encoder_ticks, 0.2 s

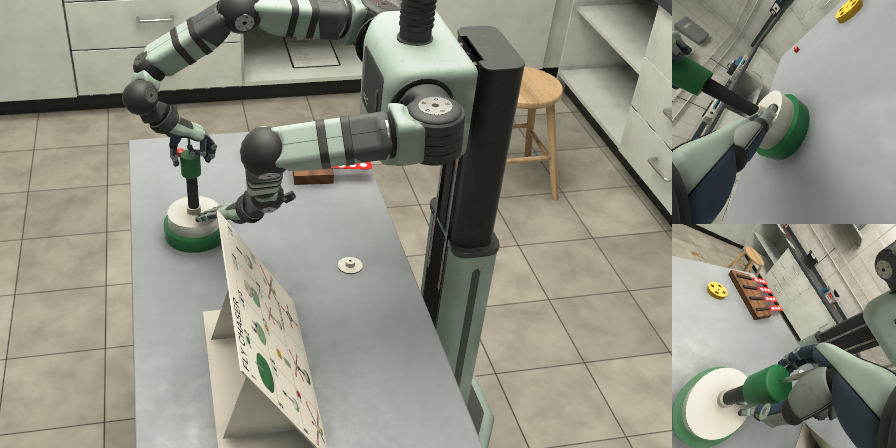R joints 108 -6 -9 59 -58 -84 -134, 478 -166 212, -1 1 -100, -99 -17 1, 55, tips 13 5 105, 20 73 105, 5 73 105, -8 33 55. L joints 87 -2 41 97 10 37 -54, 401 -89 47, 5 -5 -100, -67 74 -7, 25, tips 47 -87 62, 23 -120 82, 4 -129 85, -15 -122 82. Torso joints 809. Base. Camera 547 1464 1292, -19 -77 -61, -98 21 4
3275,1975,1942,2716,1387,1095,524,55,13,5,105,20,73,105,5,73,105,-8,33,55,3039,2025,2518,3156,2159,2472,1433,25,47,-87,62,23,-120,82,4,-129,85,-15,-122,82,809,0,0,2048

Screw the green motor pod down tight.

3273,1980,1948,2711,1391,1089,524,46,13,10,105,20,68,105,5,68,105,-8,34,55,3032,2017,2527,3131,2208,2428,1456,10,47,-87,62,23,-120,82,3,-104,104,-15,-121,82,808,0,0,2048
